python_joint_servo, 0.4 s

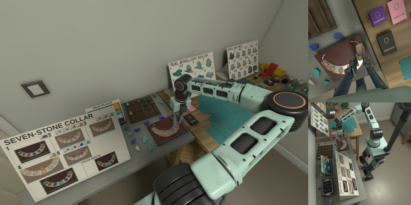R joints 93 74 81 115 -80 75 30, 379 -274 921, 1 -1 -100, -18 -98 1, 19. Torso joints 415. Base. Head -29 43. Camera -8 95 1556, 64 -35 -68, -48 -88 0
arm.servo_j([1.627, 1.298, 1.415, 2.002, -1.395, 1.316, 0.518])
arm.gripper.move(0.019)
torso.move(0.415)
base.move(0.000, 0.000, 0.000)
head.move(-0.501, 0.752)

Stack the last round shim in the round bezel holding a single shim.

arm.servo_j([1.627, 1.301, 1.406, 1.996, -1.393, 1.317, 0.510])
arm.gripper.move(0.018)
